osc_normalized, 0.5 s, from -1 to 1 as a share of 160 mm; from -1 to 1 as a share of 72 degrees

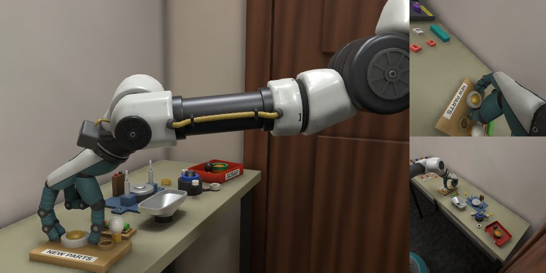R 601 -230 28, 0 0 -100, 96 -29 0, 49, tips 15 15 124, 24 79 125, 6 79 125, -10 40 66, -21 39 60. Base. Camera 412 359 284, -1 -98 -18, -100 1 0

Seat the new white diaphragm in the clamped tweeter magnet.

[0.002, 0.000, 0.001, 0.000, 0.000, 0.000, 0.23, 0.000, 0.037, 0.000, 0.001, -0.050, 0.001, 0.000, -0.043, 0.000, 0.000, 0.000, 0.000, 0.000, 0.000, 0.000, 0.000, 0.000, 0.000]
